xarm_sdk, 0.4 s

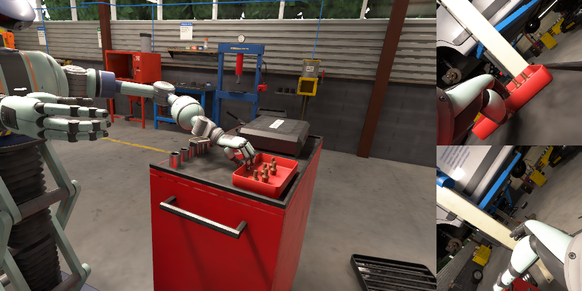R 573 -138 1249, 52 86 -3, 85 -52 -5, 96, tips 15 -12 123, 21 106 124, 4 106 125, -13 107 122. L 739 323 1000, 54 6 -84, -83 17 -53, 0, tips 16 -42 121, 23 -55 124, 5 -55 124, -12 -56 122. Camera 952 -461 1343, -36 88 -32, 92 40 6
right.set_servo_cartesian([573.5, -137.5, 1249.1, -118.5, -86.6, -2.7])
right.set_gripper_position(850)
right.move_thumb(14.9, -12.0, 123.1)
right.move_index(21.1, 105.6, 124.2)
right.move_middle(3.9, 106.3, 125.3)
right.move_ring(-12.5, 106.7, 121.6)
left.set_servo_cartesian([739.2, 323.2, 1000.1, -147.9, 8.2, -96.2])
left.set_gripper_position(0)
left.move_thumb(16.3, -41.5, 121.5)
left.move_index(22.8, -54.6, 123.6)
left.move_middle(4.7, -55.2, 124.0)
left.move_ring(-12.1, -56.2, 121.7)

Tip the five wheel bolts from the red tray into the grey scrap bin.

right.set_servo_cartesian([573.2, -138.0, 1249.2, -117.9, -86.6, -3.3])
left.set_servo_cartesian([739.8, 322.7, 1033.0, -147.4, 8.4, -96.1])
left.move_thumb(18.5, -65.1, 109.5)
left.move_index(20.1, -39.3, 116.6)
left.move_middle(4.8, -49.2, 121.3)
left.move_ring(-11.6, -50.6, 119.2)
